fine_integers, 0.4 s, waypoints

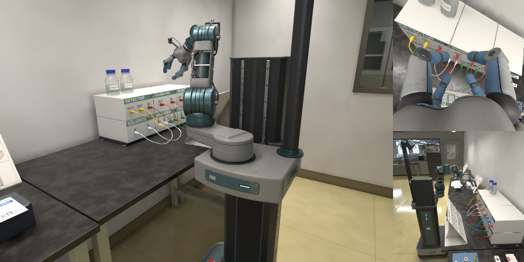R -294 -536 1178, 0 -69 -73, -93 28 -26, 60, tips 0 -40 157, 40 0 157, 0 39 157, -40 0 157. Base. Camera 791 333 1250, -80 -53 -29, -55 84 -2
-29385,-53598,117821,14420,-21456,8528,5988,0,-3957,15726,3955,0,15747,0,3931,15707,-3969,0,15690,0,0,0

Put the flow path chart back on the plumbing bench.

-40024,-46724,114795,13853,-22702,4092,5984,0,-3954,15729,3951,0,15782,0,3941,15701,-4006,0,15699,-15,0,5
